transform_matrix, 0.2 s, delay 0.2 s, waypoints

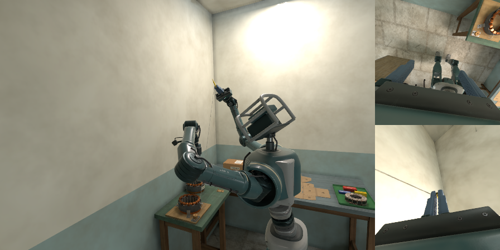R 418 -313 884, 24 81 53, -91 0 42, 5. L 353 201 466, 0 0 -100, 0 -100 0, 110. Base. Camera -108 1031 791, 50 -86 -11, -87 -49 -5
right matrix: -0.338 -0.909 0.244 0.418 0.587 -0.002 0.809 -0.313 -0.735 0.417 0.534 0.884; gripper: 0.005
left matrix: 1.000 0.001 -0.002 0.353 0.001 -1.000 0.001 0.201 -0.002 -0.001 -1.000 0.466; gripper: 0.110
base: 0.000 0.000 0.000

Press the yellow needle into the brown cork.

right matrix: -0.302 -0.925 0.228 0.402 0.605 -0.001 0.796 -0.323 -0.736 0.379 0.561 0.956; gripper: 0.000
left matrix: 1.000 0.001 0.000 0.351 0.001 -1.000 0.000 0.201 0.000 0.000 -1.000 0.466
